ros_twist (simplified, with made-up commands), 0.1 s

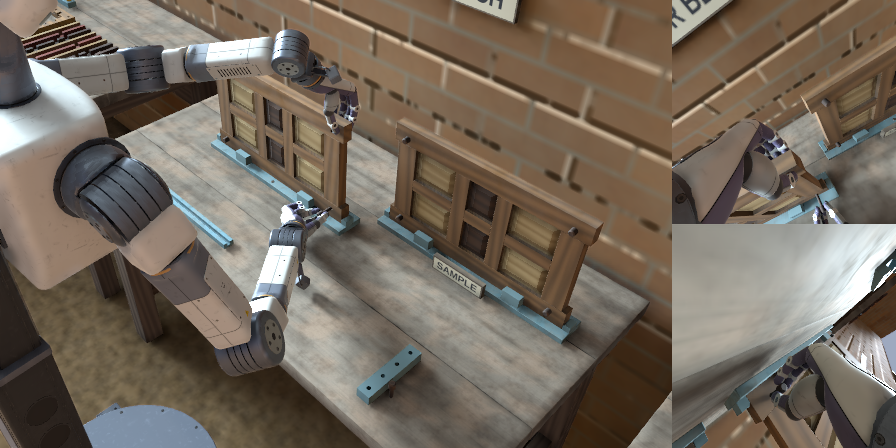R 615 -73 42, 99 -1 -13, -5 90 -44, 9, tips 16 32 124, 24 55 125, 6 58 125, -10 43 56, -22 42 51. L 667 -97 284, -1 -14 -99, -100 7 0, 21, tips 16 -28 124, 21 -64 125, 4 -64 125, -12 -64 121, -27 -64 109. Base. Camera -274 -920 1098, 56 50 -66, 67 -74 1

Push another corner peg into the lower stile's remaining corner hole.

right_twist: {linear: {x: -0.018, y: -0.009, z: 0.000}, angular: {x: 0.01, y: 0.12, z: -0.09}}
right_gripper: {position: 0.022}
right_thumb: {thumb_x: -0.009, thumb_y: -0.009, thumb_z: -0.001}
right_index: {index_x: -0.011, index_y: 0.013, index_z: 0.008}
right_middle: {middle_x: 0.000, middle_y: 0.000, middle_z: 0.000}
right_ring: {ring_x: 0.000, ring_y: 0.010, ring_z: 0.020}
right_little: {little_x: 0.010, little_y: -0.020, little_z: 0.020}
left_twist: {linear: {x: 0.000, y: 0.000, z: 0.000}, angular: {x: 0.00, y: 0.00, z: 0.00}}
left_gripper: {position: 0.006}
left_thumb: {thumb_x: 0.000, thumb_y: 0.000, thumb_z: 0.000}
left_index: {index_x: 0.000, index_y: 0.000, index_z: 0.000}
left_middle: {middle_x: 0.000, middle_y: 0.000, middle_z: 0.000}
left_ring: {ring_x: 0.000, ring_y: 0.000, ring_z: 0.000}
left_little: {little_x: 0.000, little_y: 0.000, little_z: 0.000}
cmd_vel: {linear: {x: 0.000, y: 0.000}, angular: {z: 0.00}}
